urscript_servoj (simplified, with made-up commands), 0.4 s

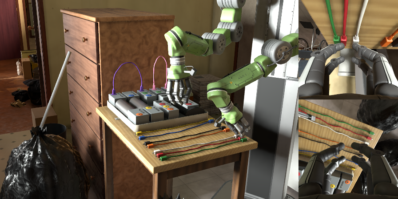R joints 5 -3 67 43 57 -135 57, 546 -206 210, 2 12 -99, 99 -17 0, 14, tips 18 -15 147, 18 15 146, -18 15 147, -18 -15 147. L joints -39 10 50 6 50 -128 143, 311 -16 39, -50 31 -81, -52 -85 0, 16, tips 18 16 146, 18 -16 146, -18 -16 147, -18 16 147. Torso joints 810. Base. Camera 1674 410 636, -78 -54 -31, -56 83 0
right: servoj([0.0829, -0.0559, 1.1696, 0.7530, 1.0018, -2.3497, 0.9958])
right: rq_move(227)
right: set_thumb([0.018, -0.015, 0.147])
right: set_index([0.018, 0.015, 0.146])
right: set_middle([-0.018, 0.015, 0.147])
right: set_ring([-0.018, -0.015, 0.147])
left: servoj([-0.6861, 0.1805, 0.8656, 0.1132, 0.8790, -2.2374, 2.4997])
left: rq_move(223)
left: set_thumb([0.018, 0.016, 0.146])
left: set_index([0.018, -0.016, 0.146])
left: set_middle([-0.018, -0.016, 0.147])
left: set_ring([-0.018, 0.016, 0.147])
set_torso([0.810])
set_base([0.000, 0.000, 0.0000])

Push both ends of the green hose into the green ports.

right: servoj([0.0829, -0.0542, 1.1688, 0.7518, 1.0019, -2.3498, 0.9960])
right: set_thumb([0.019, -0.015, 0.147])
right: set_index([0.018, 0.015, 0.147])
left: servoj([-0.7322, 0.2045, 0.8488, 0.0956, 0.8921, -2.2117, 2.5254])
left: set_thumb([0.018, 0.016, 0.147])
left: set_ring([-0.018, 0.016, 0.146])
set_base([0.000, 0.000, 0.0001])
